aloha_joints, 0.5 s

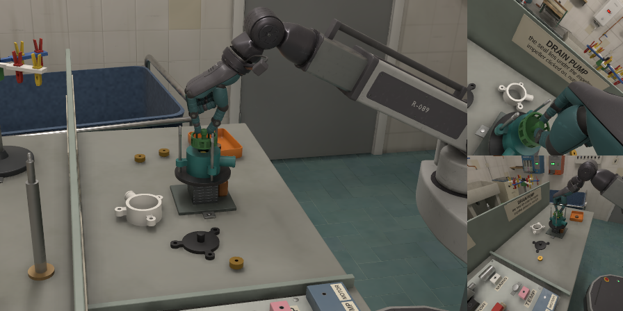R joints -9 116 95 -5 -79 8, 672 99 163, 0 0 -100, 100 1 0, 0, tips 15 36 122, 16 60 122, 7 32 70, -8 28 65, -17 31 57. Torso joints 474. Base. Camera 734 1309 667, -9 -90 -42, -100 8 4
[-0.157, 2.020, 0.095, -0.086, -1.380, 0.137, 0.00, 0.015, 0.036, 0.122, 0.016, 0.060, 0.122, 0.007, 0.032, 0.070, -0.008, 0.028, 0.065, -0.017, 0.031, 0.057, 0.474, 0.000, 0.000, 0.000]

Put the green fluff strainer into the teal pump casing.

[-0.157, 2.010, 0.092, -0.087, -1.368, 0.138, 0.00, 0.016, 0.044, 0.119, 0.017, 0.052, 0.120, 0.007, 0.032, 0.070, -0.008, 0.029, 0.063, -0.016, 0.031, 0.058, 0.474, 0.000, 0.000, 0.000]
